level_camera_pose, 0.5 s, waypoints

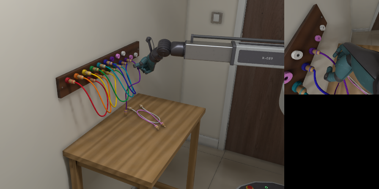R -32 539 1517, -85 52 1, 30 46 83, 18, tips 16 22 105, 17 74 105, 6 36 87, -9 32 78, -18 32 70. Base. Camera 784, 0 42 91, 100 -1 0
R492635629415552501530546583018t500500500i500500500m500500500r500500500l500500500 B500500500

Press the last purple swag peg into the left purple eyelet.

R490636629415552501530547583018m500500501r500499499l501501501
